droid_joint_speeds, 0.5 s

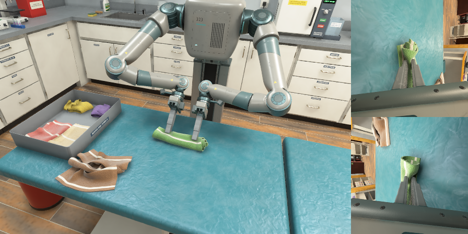R joints 63 26 -117 129 1 -100 24, 507 -90 32, 76 0 -65, -65 0 -76, 10. L joints 53 23 -103 125 -1 -101 11, 516 47 33, 75 0 -66, 66 0 75, 12. Torso joints 697. Base. Camera 1355 207 724, -79 -24 -56, -31 95 3

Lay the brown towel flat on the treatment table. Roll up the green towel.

[0.00, 0.00, 0.01, 0.02, 0.03, -0.01, -0.01, 0.94, -0.01, 0.00, 0.00, 0.02, 0.03, -0.02, 0.00, 0.93, 0.000, 0.000, 0.000, 0.000]
